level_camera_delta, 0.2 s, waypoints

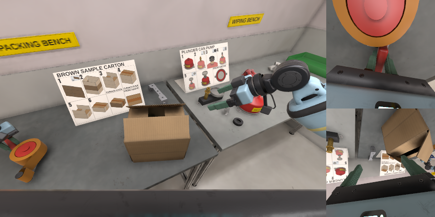R 209 322 377, -59 71 39, -55 0 -84, 110. L -692 548 290, -1 100 -1, -53 -2 -85, 22. Base. Head 0 45. Camera 595, 0 71 71, 100 0 0

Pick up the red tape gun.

R501500499500500500500 L512457499499498499479 B500500500 E500499
